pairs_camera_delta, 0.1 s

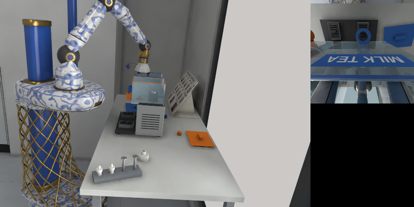R -91 -109 1525, -12 94 31, 47 -22 86, 14, tips 0 -13 145, 15 8 145, -12 8 145. Base. Camera 1349, 9 -94 -32

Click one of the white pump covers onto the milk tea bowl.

position x=+0 y=-2 z=-1 rotation rx=-0.1 ry=-0.1 rz=+0.1 grip=-14 thumb thumb_x=+0 thumb_y=+14 thumb_z=-8 index index_x=-20 index_y=-11 index_z=-12 middle middle_x=+17 middle_y=-10 middle_z=-11 | base forward=+0 left=+0 turn_left=+0.0
